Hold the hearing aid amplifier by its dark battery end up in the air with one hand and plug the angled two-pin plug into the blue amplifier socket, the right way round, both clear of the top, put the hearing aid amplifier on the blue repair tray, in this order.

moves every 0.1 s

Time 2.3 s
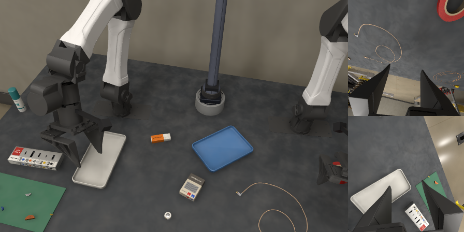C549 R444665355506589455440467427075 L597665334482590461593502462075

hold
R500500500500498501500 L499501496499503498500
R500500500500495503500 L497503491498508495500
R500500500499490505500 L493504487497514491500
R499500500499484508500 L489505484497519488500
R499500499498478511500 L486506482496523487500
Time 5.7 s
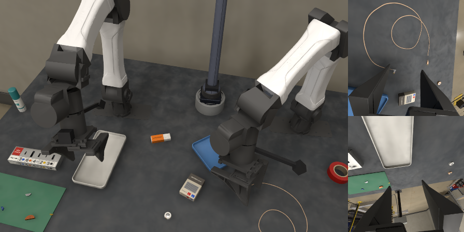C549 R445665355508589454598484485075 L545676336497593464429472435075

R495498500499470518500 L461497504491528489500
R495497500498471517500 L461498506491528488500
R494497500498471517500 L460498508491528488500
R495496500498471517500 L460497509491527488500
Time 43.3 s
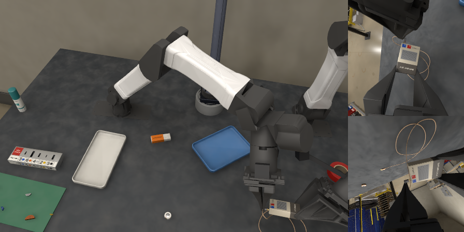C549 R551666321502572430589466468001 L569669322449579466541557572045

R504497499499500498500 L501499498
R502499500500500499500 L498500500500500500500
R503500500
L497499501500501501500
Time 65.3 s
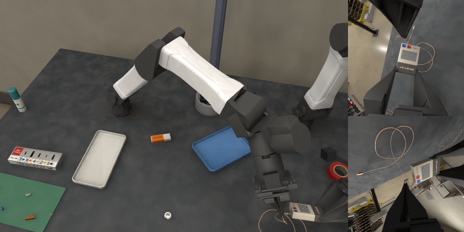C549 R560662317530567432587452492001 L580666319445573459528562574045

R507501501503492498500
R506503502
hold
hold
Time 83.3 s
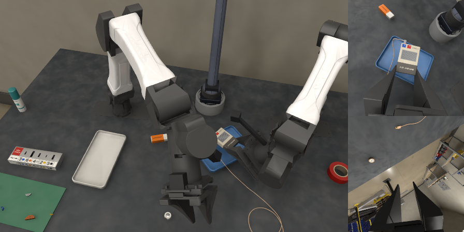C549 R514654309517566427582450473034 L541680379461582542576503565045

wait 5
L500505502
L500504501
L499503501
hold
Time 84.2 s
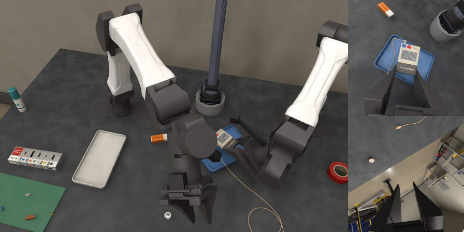C549 R514654309517566427582450473034 L541681379461582542576502566045

hold
L500512502499502498500
L500521502498505498500
L500528502496507498500
L500533502495509498500
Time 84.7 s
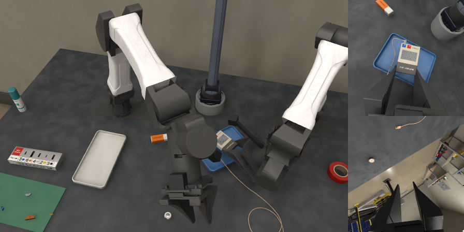C549 R514654309517566427582450473034 L540684379463583542577502564045

L501531502495509499500
L501527502495508500500
L501523501495506500500
L502519502496505500500
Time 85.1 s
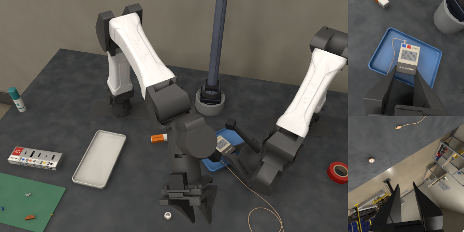C549 R514654309517566427582450473034 L540689379465584541580504560045

L502516502
hold
hold
L500507502500501499500
L499500501501500500518
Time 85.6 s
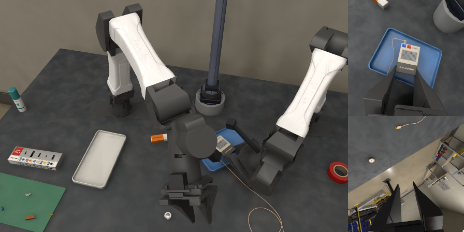C549 R513654309517566427582450473034 L540689379465584541581505559045

L498499501
hold
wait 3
L498488497499500501500
L499476493498500502500
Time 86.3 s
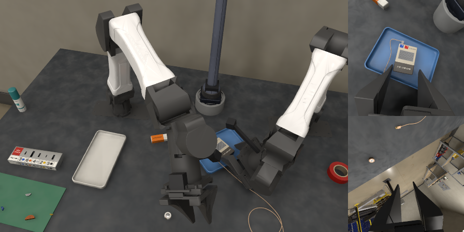C549 R513654309517566427582450473034 L540689379465584541581505559063

L503467487498500501500
L506459481497500501500
L510458480
L514462484
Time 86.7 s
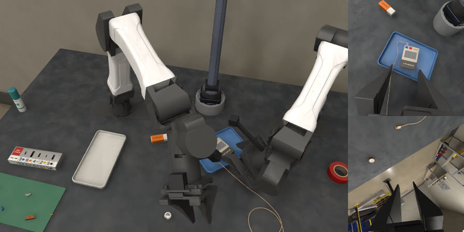C549 R513654309517566427582450473034 L540680373462584539579508560063

L516468492
L515474497
L512480499
hold
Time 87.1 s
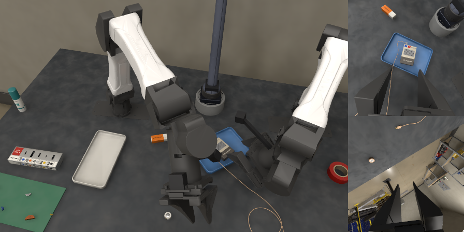C549 R513654309517566427582450473034 L543675372463584541580506560063

L506489499497502499500
hold
hold
hold
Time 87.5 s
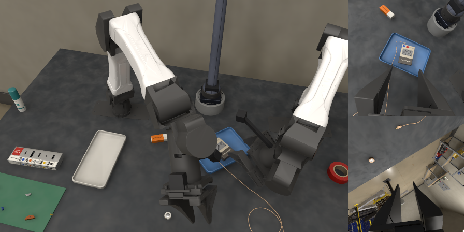C549 R513654309517566427582450473034 L544674373464584542580504560063

hold
L503494496497501500500
L503496497
hold
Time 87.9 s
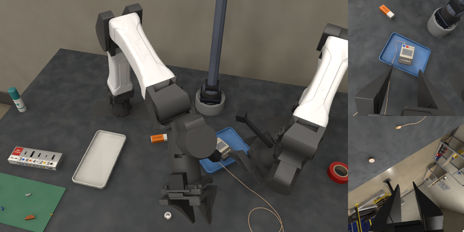C549 R513654309517566427582450473034 L544674373464584542580504560063

hold
hold
hold
hold
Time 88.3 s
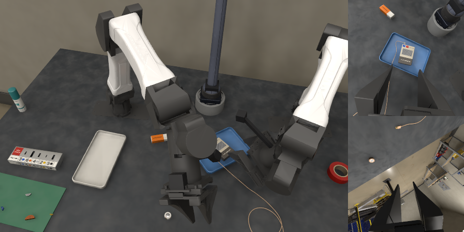C549 R513654309517566427582450473034 L544674373464584542580504560063

done
